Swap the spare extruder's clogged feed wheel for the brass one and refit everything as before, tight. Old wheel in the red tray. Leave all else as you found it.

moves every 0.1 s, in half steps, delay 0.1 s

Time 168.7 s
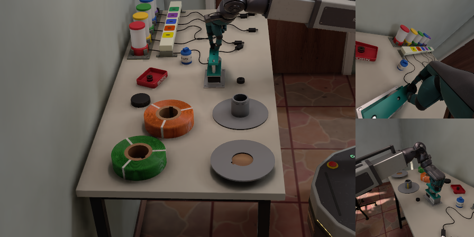C535 R517712661499600500470500595004t515529622i517564623m507533570r492529564l483531557e553667638

R498498501501576497500t500502500i500498500r500499500
R498500501499540496500t500499500i501500500r500499500
R501500502499500496500i501500500r500500499
R499500503499462498500t501499500i500500499r500501500
R498500501499424498500i500501500
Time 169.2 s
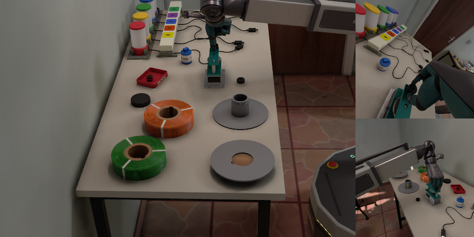C535 R517712661500600500523500597007t514527622i517565623m507533570r493528564l483531557e539667636

R498500501500398500500t501497500i500504500
R498500501500386500500t500492500i499509500m500501507r499500504l500500502
R500500500500386500500t499492499m500502509r499501507l500500509
R500500500501386502500t500496500i499504500m500502509r499501505l500500506
R498500501499386503500t500501500i499500500m500502509r500501503l499501508
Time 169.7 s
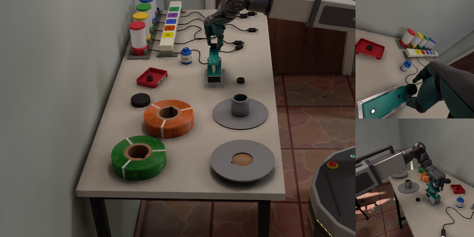C535 R516712661501600500441501581018t515520622i516574623m507534576r492529569l483531560e559667642

R499500503498386501500t500502500m500501506r500501503l500501506
R499500503498386501500t500503500i499492499m500501506r499501506l500502507
R498500501499386503500t500506500i500490499r499501505
R498500501499386503500t500509500
R498500501498384501500t500510500i500497500
